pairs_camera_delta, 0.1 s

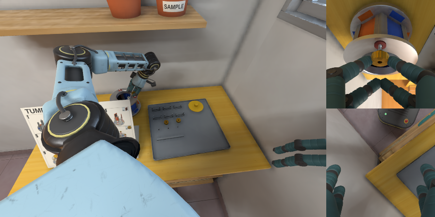R 330 140 282, 0 64 76, -85 -41 35, 112, tips 19 -66 131, 19 66 131, -19 66 131, -19 -66 131. L -180 -99 733, -57 52 63, 2 78 -63, 19, tips 18 16 130, 19 -19 131, -19 -6 127, -19 6 127. Base. Head 49 50. Camera 1467, 0 -64 -77

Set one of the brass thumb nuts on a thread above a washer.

R: position x=+0 y=+0 z=+0 index index_x=+0 index_y=+0 index_z=+0 middle middle_x=+0 middle_y=+0 middle_z=+0 | L: position x=+0 y=+0 z=+0 rotation rx=-0.1 ry=+0.0 rz=-0.4 grip=-15 thumb thumb_x=+0 thumb_y=-12 thumb_z=-5 index index_x=+0 index_y=+20 index_z=-9 middle middle_x=+0 middle_y=+7 middle_z=-3 ring ring_x=+0 ring_y=-7 ring_z=-3 | base forward=+0 left=+0 turn_left=+0.0 | head pan=-0.1 tilt=+0.0
